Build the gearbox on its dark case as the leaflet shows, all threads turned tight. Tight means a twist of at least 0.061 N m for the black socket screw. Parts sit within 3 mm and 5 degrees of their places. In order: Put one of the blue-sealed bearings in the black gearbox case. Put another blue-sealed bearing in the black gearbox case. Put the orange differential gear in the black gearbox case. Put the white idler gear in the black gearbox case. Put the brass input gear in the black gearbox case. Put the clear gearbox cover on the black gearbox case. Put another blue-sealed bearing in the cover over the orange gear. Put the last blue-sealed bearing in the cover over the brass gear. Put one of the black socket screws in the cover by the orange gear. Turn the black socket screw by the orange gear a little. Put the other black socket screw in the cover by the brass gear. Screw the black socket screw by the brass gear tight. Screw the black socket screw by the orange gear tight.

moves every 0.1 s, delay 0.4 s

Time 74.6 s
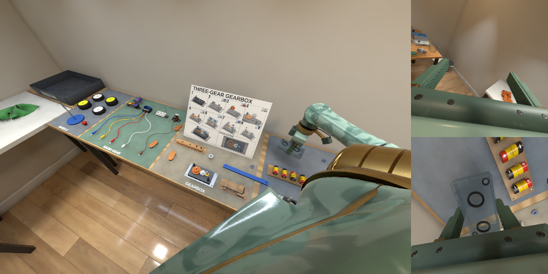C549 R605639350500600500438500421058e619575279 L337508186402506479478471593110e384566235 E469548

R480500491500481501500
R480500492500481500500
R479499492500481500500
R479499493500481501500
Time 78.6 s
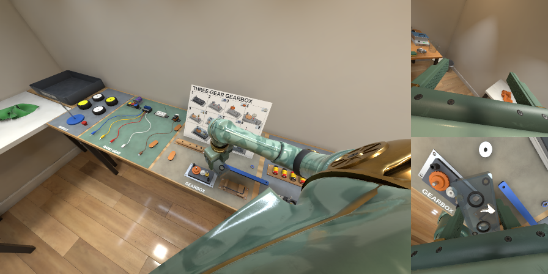C549 R513640330500600499581500558058e580597305 L337508186402506479478471593110e384566235 E469548

R480503497501482500500e479507498
R481506497500484501500e481507497
R488512498500490501500e488508494
R494515499500495501500e494507491
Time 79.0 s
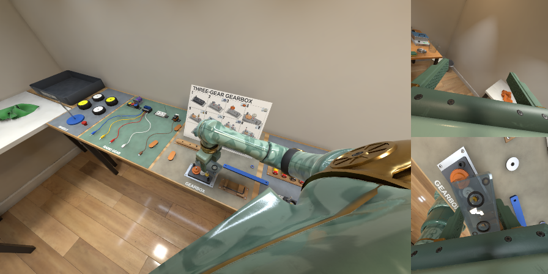C549 R504640328500600499562501579058e571599307 L337508186402506479478471593110e384566235 E469548

R499510499e498504493
hold
R501500500
hold
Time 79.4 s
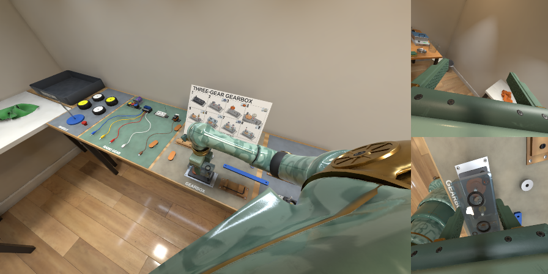C549 R497643328500600499543501590058e564602305 L337508186402507479478471593110e384566235 E469548

R500500500500500499500
R499501502499500495500
R499503504498501491500
R499505503498501491500
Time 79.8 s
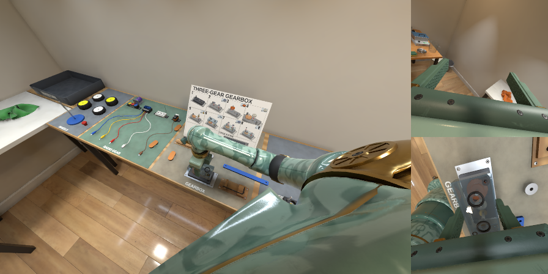C549 R496646328499600499541501591058e563604304 L337508186402506479478471593110e384566235 E469548

R500506500498500494500
R501504497
R501502496
R501501496501500503500
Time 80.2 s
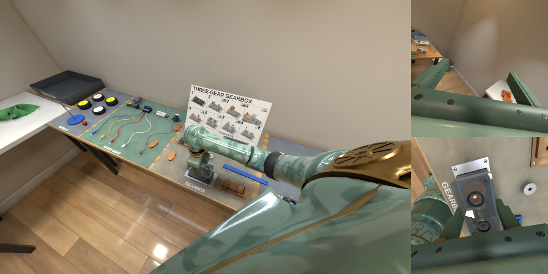C549 R496647329508600497542499591058e560603306 L337508186402506479478471593110e384566235 E469548

R501502498502500506500
R502503499503500507500
R502504499503500506500
R501506500
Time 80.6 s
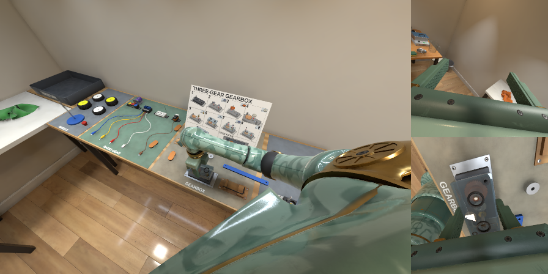C549 R496649328511599496542499591058e557603306 L337508186402506479478471593110e384566235 E469548

R500508501
R500505501500500500500
hold
hold
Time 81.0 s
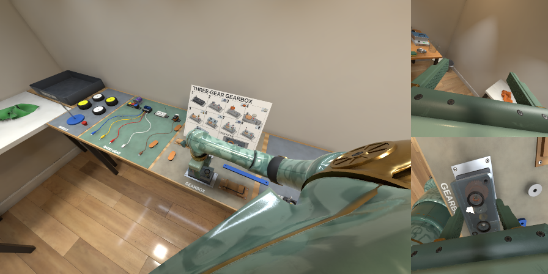C549 R496651327502600500542499591058e562604303 L337508186402506479478471593110e384566235 E469548

hold
R500503500
R500505500
R500504500e499503496
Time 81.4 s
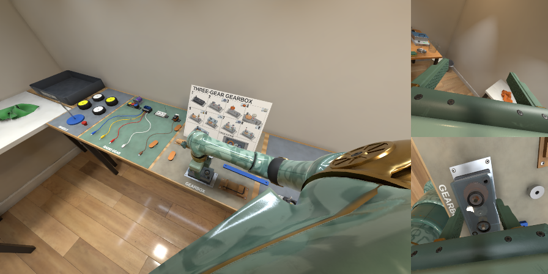C549 R496652328502600500542499591058e563605302 L337508186402506479478471593110e384566235 E469548

hold
hold
hold
R500501500500500500516
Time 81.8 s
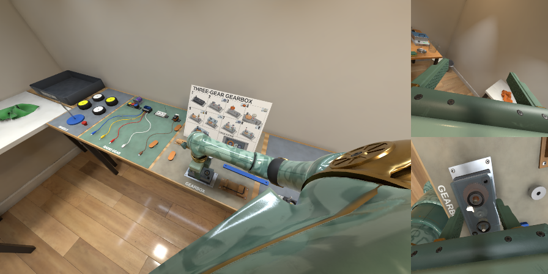C549 R496654328502600501542499591058e562605301 L337508186402506479478471593110e384566235 E469548

hold
hold
hold
R500495500
R501488500
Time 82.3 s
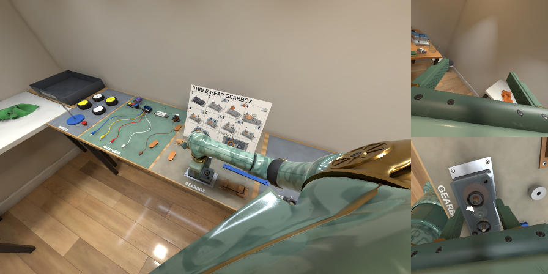C549 R496654328502600501542499591065e562606301 L337508186402506479478471593110e384566235 E469548

R502482500500501500500
R503477500500502501500
R508478501501505503497
R517484503503510505500e524497496
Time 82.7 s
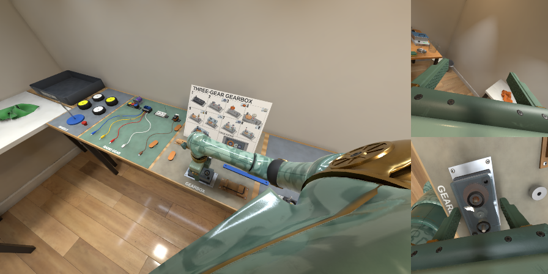C549 R496653328502600501542499591074e562606301 L337508186402506479478471593110e384566235 E469548

R525491504504514507497e532500488
R528496505504515508500e536499483
R528499505505516508497
R528500505506516507500
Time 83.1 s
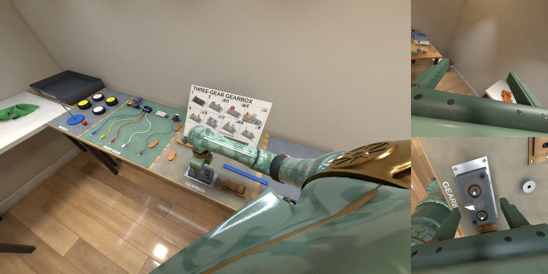C549 R498645328500600502545499589071e565603304 L337508186402506479478471593110e384566235 E469548

R529500506506516507500
R529500506507516507500
R529500506507516506495e530493475
R529499506508516505500e527493474
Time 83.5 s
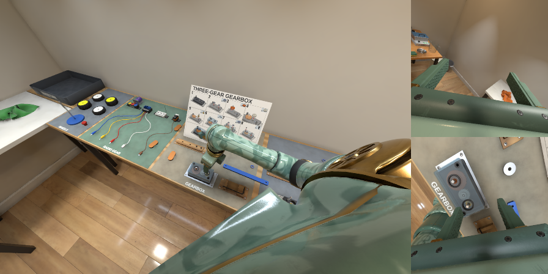C549 R509642330489599509563499577065e580603297 L337508186402506479478471593110e384566235 E469548

R529499506508516505497e526492474
R530500506508516505500e524491473
R531500506509516504500e520491471
R531499506509516503500e517492470
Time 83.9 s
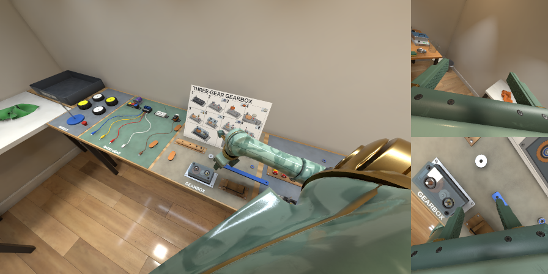C549 R521642332483596522580500560060e594599288 L337508186402506479478471593110e384566235 E469548

R531499506509516503495e513494469
R531499506510516503500
R531499506510516502497
R532499506510516501500
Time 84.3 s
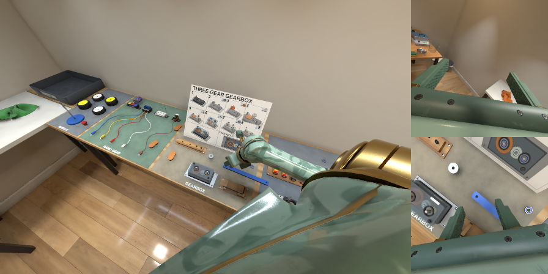C549 R534642335483591538592500540057e604595276 L337508186402506479478471593110e384566235 E469548

R531501506509516501500
R531504505509516500500
R526511504508513499500
R518521503506509499500e489509481
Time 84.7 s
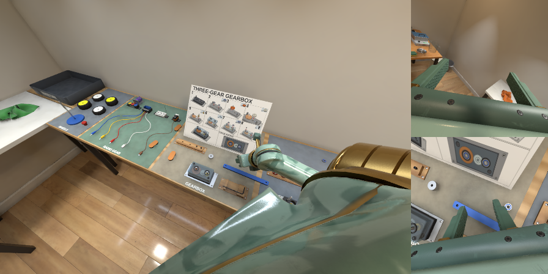C549 R547641337490584553598500518049e609593263 L337508186402506479478471593110e384566235 E469548

R509525501503505500497e489509488
R503523500
R500516500
hold
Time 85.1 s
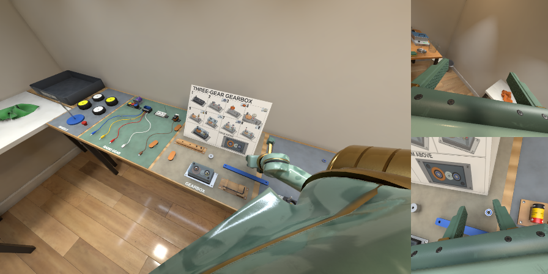C549 R560643340502577564600500496049e608593252 L337508186402506479478471593110e384566235 E469548

R500501499
hold
hold
hold
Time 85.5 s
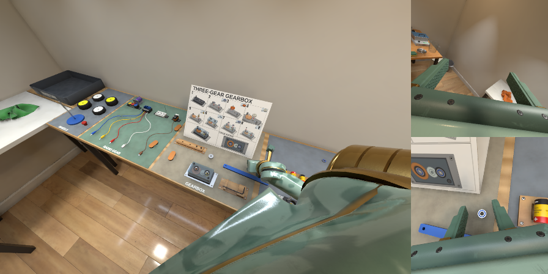C549 R562653340505575566600500492046e604596249 L337508186402506479478471593110e384566235 E469548

hold
R500506500500500500486
R500511499500500500485
R500512499
R500509499
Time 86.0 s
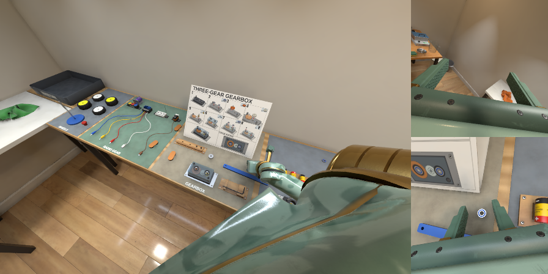C549 R562653340505575566600500492046e604596249 L337508186402506479478471593110e384566235 E469548

R500505500
hold
hold
R500499500500500500469
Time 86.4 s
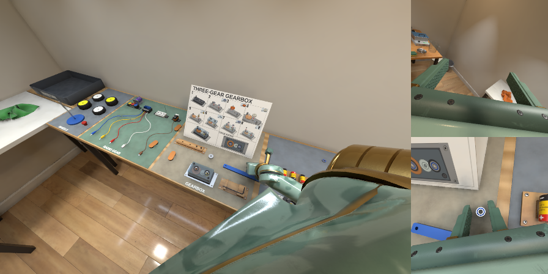C549 R562657340505575566600500492031e603597249 L337508186402506479478471593110e384566235 E469548

hold
hold
hold
hold
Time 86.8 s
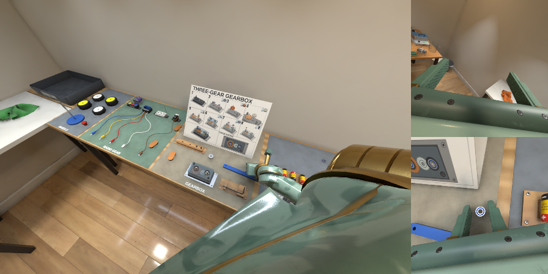C549 R562658340505575566600500492031e603598249 L337508186402506479478471593110e384566235 E469548

hold
R500491499
R500482500
R501476500
R500474500
R494472499500498500500e504497500
R486472499500495500500
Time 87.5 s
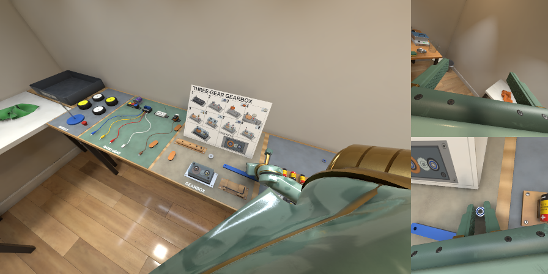C549 R562657340505575566600500492017e604597249 L337508186402506479478471593110e384566235 E469548

R470478498500491500500
R456487496501487500500
R448494494500484500500
R445497494500482501500e486513519
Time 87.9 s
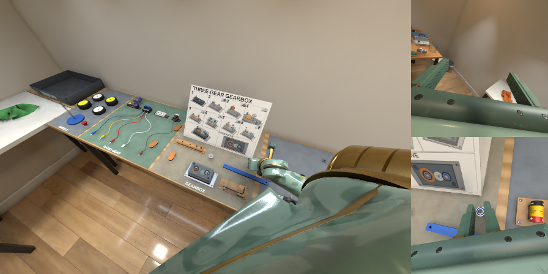C549 R561646339505575566600500493017e606595249 L337508186402506479478471593110e384566235 E469548

R444498494500482501500
R444499493500482501500
R444499492500482501500
R444498492500482501500e476514522
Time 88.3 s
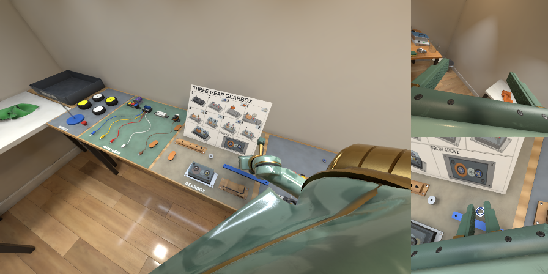C549 R544639338494575566599499510017e604598255 L337508186402506479478471593110e384566235 E469548

R444498492500482501500e472515521
R445499493499482501500e471513522
R447500493499483501500e472510522
R453503493500485501500
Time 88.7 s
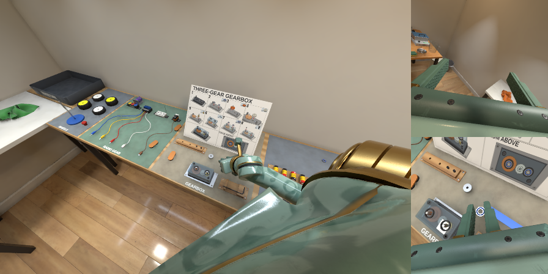C549 R521639335477574563594500535017e596604265 L337508186402506479478471593110e384566235 E469548

R470510495500490500500
R487514497
R496510499
R499504499500499501500
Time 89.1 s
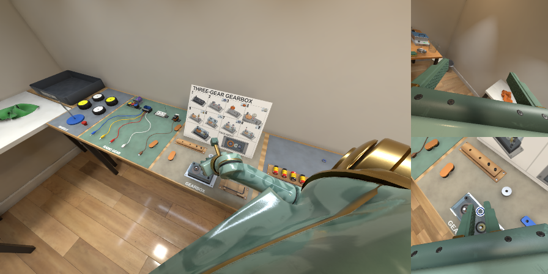C549 R498638333462575554582500558017e584610273 L337508186402507479478471593110e384566235 E469548

hold
R501500500500500500500
hold
hold
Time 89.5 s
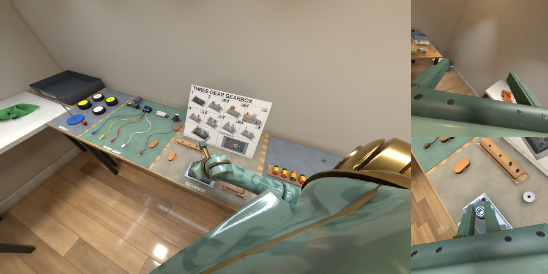C549 R489643331457575551576500565017e579611277 L337508186402506479478471593110e384566235 E469548

R500503500
R500506500
R501507500
R501506499
hold
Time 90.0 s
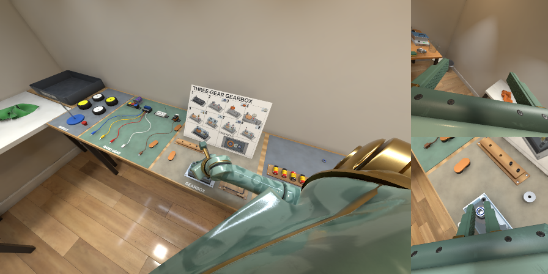C549 R489643331457575551576500565017e580611277 L337508186402506479478471593110e384566235 E469548

hold
R500500500
hold
hold
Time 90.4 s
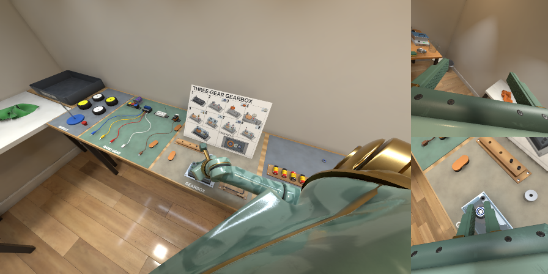C549 R489646331457575551576500565017e580611276 L337508186402506479478471593110e384566235 E469548

R500502500
R500505500
R500504500
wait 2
R500502500499500500514
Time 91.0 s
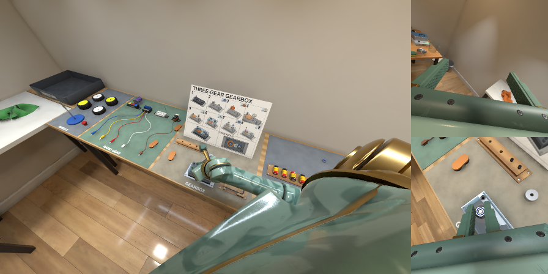C549 R489646331457574551576500565017e580611276 L337508186402506479478471593110e384566235 E469548

hold
hold
hold
R501501501
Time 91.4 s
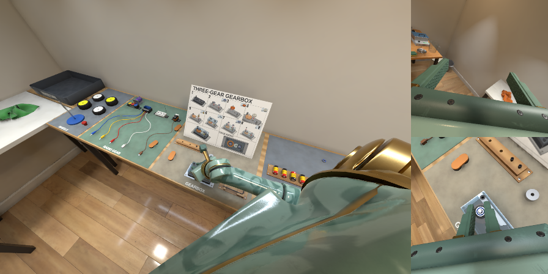C549 R489647332457574551576500565017e580611276 L337508186402506479478471593110e384566235 E469548

R501494501
R504487501500501500500
R516484502500505500500e507498493
R531487504500510500500e515496486
R545492506500514500500e524492482
R554498508501516500503e529489479
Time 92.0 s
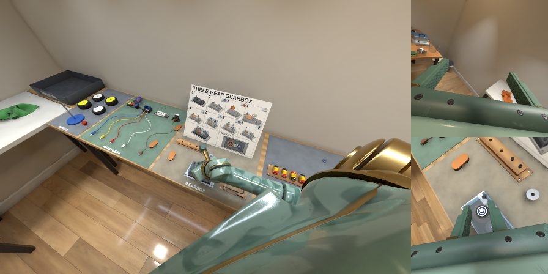C549 R489646331456575550576501565031e580611277 L337508186402507479478471593110e384566235 E469548

R557500508501518500500
R559501508500519500500
R559500508501519499500
R560500507501519499500e522484475
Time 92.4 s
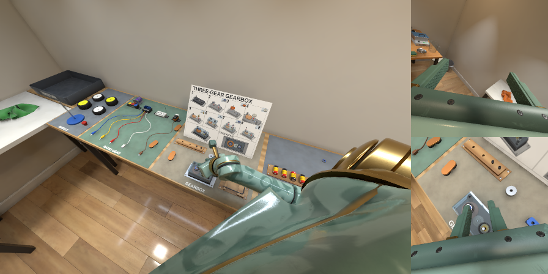C549 R501641333463575555584501555031e587609272 L337508186402506479478471593110e384566235 E469548

R560500507501518500500e519483475
R560501507500518500503e516484477
R559501507500519499500
R560501506501519499500
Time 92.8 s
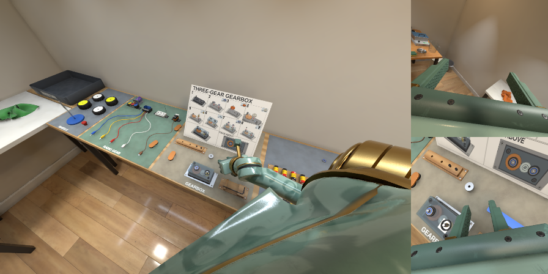C549 R525641336478574564595501531034e599602263 L337508186402506479478471593110e384566235 E469548

R560500506501519499500
R560500506501519499500
R559501506500519499500e504493485
R560501505500519499503e501495486
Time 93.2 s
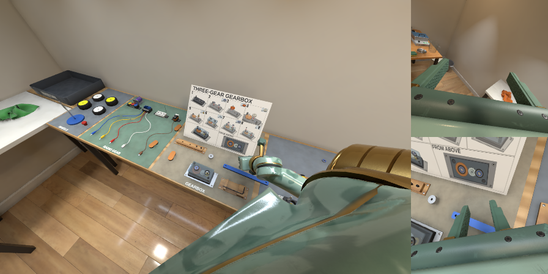C549 R550641339495574567600501506037e606595254 L337508186402506479478471593110e384566235 E469548

R559500505501518499500e501496489
R560500505501518499500e501497493
R559501505500519499500
R559501504500519499500
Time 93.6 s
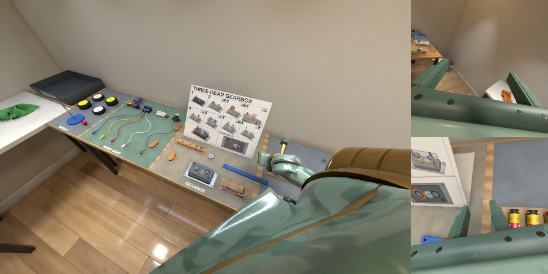C549 R575641341514573567598500479037e610590247 L337508186402506479478471593110e384566235 E469548

R559500504501518499500
R559500504501518499503
R558500504500518500500
R558500504500519500503e499504513
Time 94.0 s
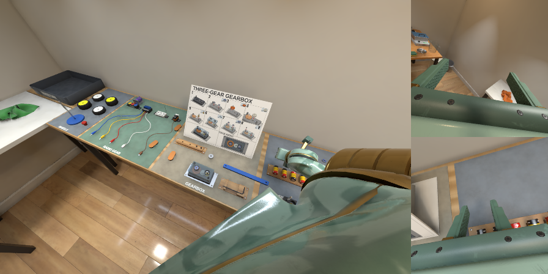C549 R600641344532572561589500454040e611588244 L337508186402506479478471593110e384566235 E469548

R558500504500519499500e499505516
R557501503500518499500e500504519
R556502503500518499500
R551505503500516499500
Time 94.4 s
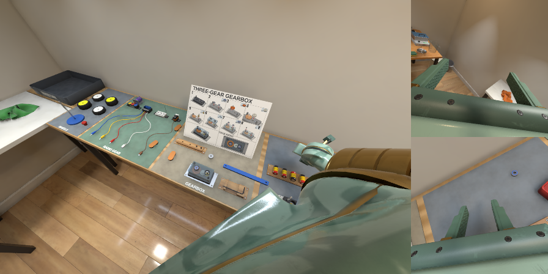C549 R625641345547572552574500433043e612587247 L337508186402506479478471593110e384566235 E469548

R537515502500512499500
R521524501500507499500
R508526500
R501522500
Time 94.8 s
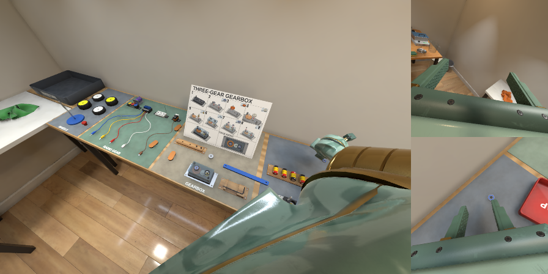C549 R650641347559572537554500416044e612589255 L337508186402506479478471593110e384566235 E469548

R499513500
hold
hold
hold
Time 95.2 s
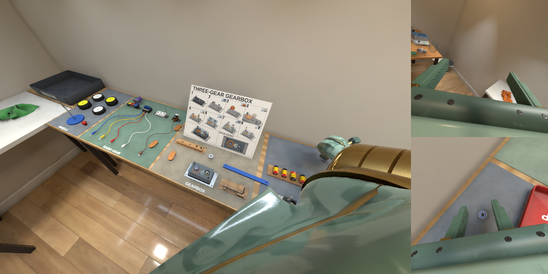C549 R661650347564571530543499410044e611590262 L337508186402506479478471593110e384566235 E469548

R501505499500500500487
R502510499
R501511499
R500509499
R500505499
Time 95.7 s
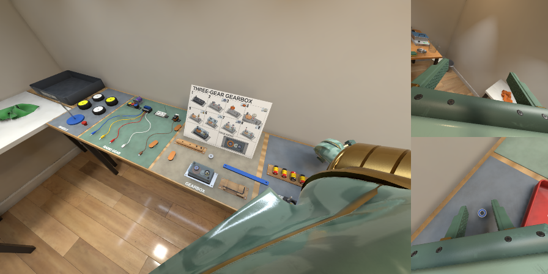C549 R660653347564571530543499410044e610591263 L337508186402506479478471593110e384566235 E469548

hold
hold
R500500500500500500468
hold
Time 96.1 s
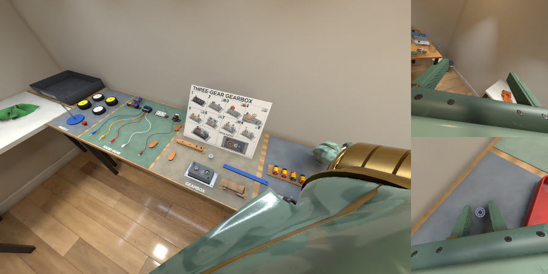C549 R661657347564571530543499410031e609592264 L337508186402506479478471593110e384566235 E469548

hold
hold
hold
hold
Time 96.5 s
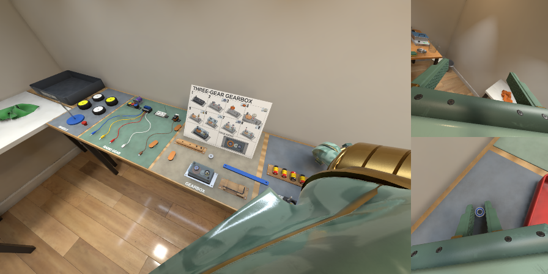C549 R661658347564571530543499410017e609592264 L337508186402506479478471593110e384566235 E469548

R500490500
R500481500
R500475500
R498473500
R491471499500497500500
R482473498500494500500e503496482
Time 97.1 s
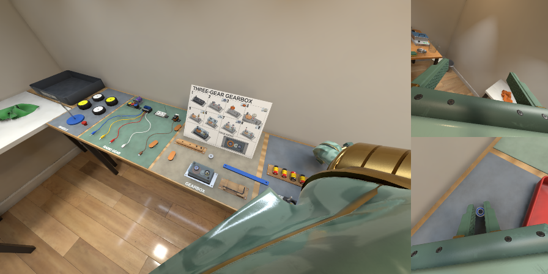C549 R661655347564571530543499410017e610592264 L337508186402506479478471593110e384566235 E469548

R467481496500489500500
R454491495500485500500
R447497494500483500500
R445499494500483500500
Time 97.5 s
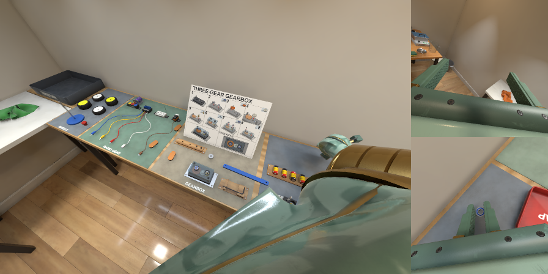C549 R658643346563571532546499411017e613588260 L337508186402506479478471593110e384566235 E469548

R445500494500482501500
R444500494500482501500e497498482
R444500494500482501500e496500485
R443500493500482501500
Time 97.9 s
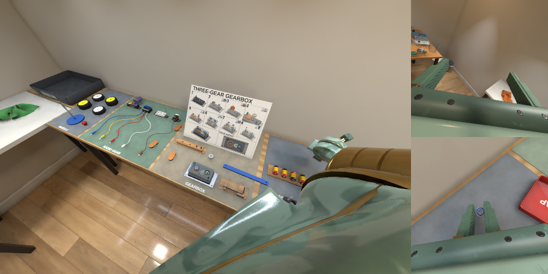C549 R639639344555571545564499423017e612588250 L337508186402506479478471593110e384566235 E469548

R443500493500482501500
R444500493500482501500
R444500493500482501500
R444500493500482500500
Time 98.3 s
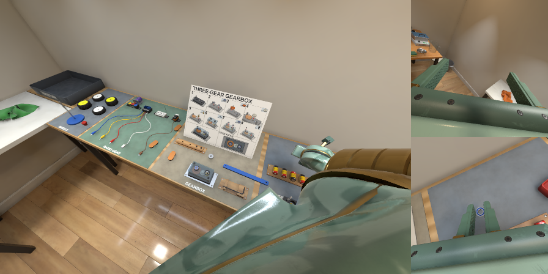C549 R615639342541571557581499442017e611587242 L337508186402506479478471593110e384566235 E469548

R443500493500482500500e498504503
R443499493500481501500e497505505
R443499493500482501500e498506508
R444499492500482501500e498507512
